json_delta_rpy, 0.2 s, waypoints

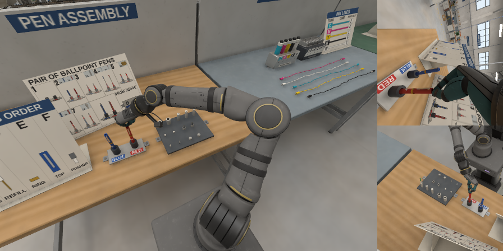R 495 159 154, 48 10 -87, 4 99 13, 0, tips 13 33 104, 14 42 105, 5 37 57. Base. Camera 10 124 614, 60 -29 -74, -44 -90 0

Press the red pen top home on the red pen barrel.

{"arm": {"position": {"x": -0.6, "y": -0.7, "z": -11.2}, "rotation": {"roll": -0.6, "pitch": 0.3, "yaw": 0.5}, "thumb": {"thumb_x": 0.8, "thumb_y": 4.5, "thumb_z": -1.5}, "index": {"index_x": 0.7, "index_y": -4.5, "index_z": -1.2}, "middle": {"middle_x": 0.0, "middle_y": 0.0, "middle_z": -0.1}}}
